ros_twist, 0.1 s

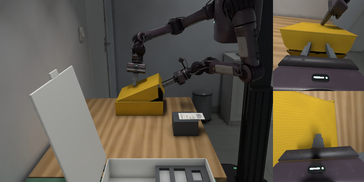R 585 -16 138, 9 43 -90, 99 2 11, 0. L 410 -4 143, 90 4 -42, 4 -100 0, 50. Base. Camera 381 1472 554, 12 -95 -29, -99 -12 -3

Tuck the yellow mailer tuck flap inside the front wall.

right_twist: {linear: {x: -0.002, y: 0.000, z: -0.007}, angular: {x: 0.00, y: 0.00, z: 0.00}}
right_gripper: {position: 0.000}
left_twist: {linear: {x: 0.011, y: -0.002, z: -0.023}, angular: {x: 0.00, y: 0.00, z: 0.00}}
left_gripper: {position: 0.050}
cmd_vel: {linear: {x: 0.000, y: 0.000}, angular: {z: 0.00}}
